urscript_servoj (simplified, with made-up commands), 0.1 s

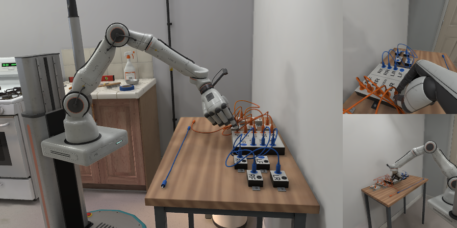R joints -38 30 95 -77 62 140, 709 284 930, 52 21 -83, 35 -94 -2, 0, tips 21 52 177, 23 80 179, 9 64 89, -14 61 80, -31 59 73. Torso joints 468. Base. Camera 1088 -894 1347, -49 83 -28, 87 50 -6
servoj([-0.6572, 0.5283, 1.6638, -1.3481, 1.0848, 2.4506])
rq_move(255)
set_thumb([0.021, 0.052, 0.177])
set_index([0.023, 0.080, 0.179])
set_middle([0.009, 0.064, 0.089])
set_ring([-0.014, 0.061, 0.080])
set_little([-0.031, 0.059, 0.073])
set_torso([0.468])
set_base([0.000, 0.000, 0.0000])

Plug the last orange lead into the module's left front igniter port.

servoj([-0.6575, 0.5369, 1.6688, -1.3525, 1.0780, 2.4642])
set_thumb([0.023, 0.065, 0.173])
set_index([0.026, 0.066, 0.174])
set_ring([-0.014, 0.061, 0.079])
set_little([-0.030, 0.059, 0.073])
set_base([0.000, 0.000, 0.0001])
